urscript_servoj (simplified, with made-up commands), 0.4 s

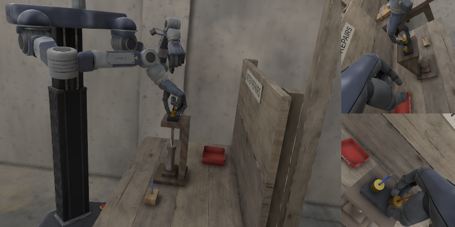R joints 0 83 -86 74 66 -58 27, 509 161 307, 0 0 -100, 64 77 0, 19, tips 17 29 124, 24 62 124, 6 65 125, -9 40 58, -22 41 53. L joints 95 67 -44 122 100 -103 -8, 312 328 434, 0 0 -100, -86 51 0, 5, tips 15 -32 124, 16 -60 125, 6 -44 74, -10 -40 66, -21 -39 60. Torso joints 661. Base. Camera 1285 -613 642, -68 67 -30, 68 73 6
right: servoj([-0.0002, 1.4456, -1.4991, 1.2831, 1.1495, -1.0162, 0.4755])
right: rq_move(205)
right: set_thumb([0.017, 0.029, 0.124])
right: set_index([0.024, 0.062, 0.124])
right: set_middle([0.006, 0.065, 0.125])
right: set_ring([-0.009, 0.040, 0.058])
right: set_little([-0.022, 0.041, 0.053])
left: servoj([1.6572, 1.1745, -0.7710, 2.1368, 1.7438, -1.8050, -0.1343])
left: rq_move(242)
left: set_thumb([0.015, -0.032, 0.124])
left: set_index([0.016, -0.060, 0.125])
left: set_middle([0.006, -0.044, 0.074])
left: set_ring([-0.010, -0.040, 0.066])
left: set_little([-0.021, -0.039, 0.060])
set_torso([0.661])
set_base([0.000, 0.000, 0.0000])

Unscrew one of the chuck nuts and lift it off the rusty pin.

right: servoj([-0.2280, 1.4790, -1.5348, 1.2069, 0.8400, -1.4464, 1.4010])
right: rq_move(202)
right: set_index([0.024, 0.064, 0.124])
right: set_ring([-0.009, 0.040, 0.060])
right: set_little([-0.021, 0.040, 0.055])
left: servoj([1.6574, 1.1736, -0.7718, 2.1368, 1.7429, -1.8047, -0.1352])
left: rq_move(240)
left: set_index([0.015, -0.061, 0.125])
set_base([0.000, 0.000, -0.0003])
